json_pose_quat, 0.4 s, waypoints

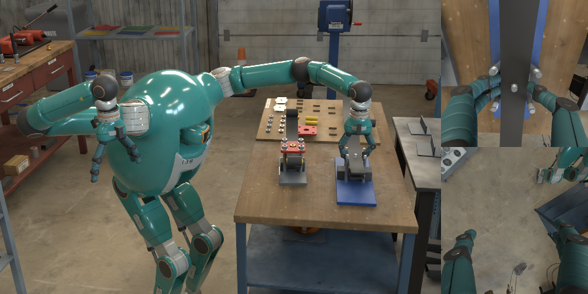R 270 -459 232, 0 0 -100, 0 100 0, 126, tips 0 -75 146, 12 74 147, -12 74 147. L 659 251 98, -1 2 -100, 86 51 0, 39, tips 0 28 145, 12 -28 146, -12 -28 146. Base. Camera 1372 -1275 886, -60 69 -41, 77 64 -4
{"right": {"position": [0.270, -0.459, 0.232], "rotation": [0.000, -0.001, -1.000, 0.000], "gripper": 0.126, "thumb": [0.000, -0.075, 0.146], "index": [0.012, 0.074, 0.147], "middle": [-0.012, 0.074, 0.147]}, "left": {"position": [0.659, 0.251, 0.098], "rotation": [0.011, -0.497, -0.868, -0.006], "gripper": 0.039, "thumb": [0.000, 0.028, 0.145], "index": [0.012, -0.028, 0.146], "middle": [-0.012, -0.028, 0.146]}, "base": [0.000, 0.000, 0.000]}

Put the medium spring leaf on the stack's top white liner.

{"left": {"position": [0.659, 0.251, 0.090], "gripper": 0.024, "thumb": [0.000, 0.000, 0.134], "index": [0.012, -0.006, 0.139], "middle": [-0.012, -0.005, 0.139]}}
